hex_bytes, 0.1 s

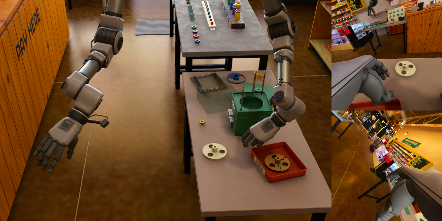R -342 895 979, -36 90 -24, -35 -37 -86, 96, tips 15 -12 123, 26 105 124, 5 106 125, -16 106 122, -40 102 103. L 333 1077 1295, -20 93 31, 85 1 53, 38, tips 15 -20 124, 23 -73 125, 5 -73 126, -11 -40 66, -27 -38 59. Base. Camera 1179, 0 58 81, 100 1 0

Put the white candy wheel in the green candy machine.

80080080080080080000080080080080080080080080080080080080080080080088B72484B7418129EF9A7800800800800800800800800800800800800800800800800800800
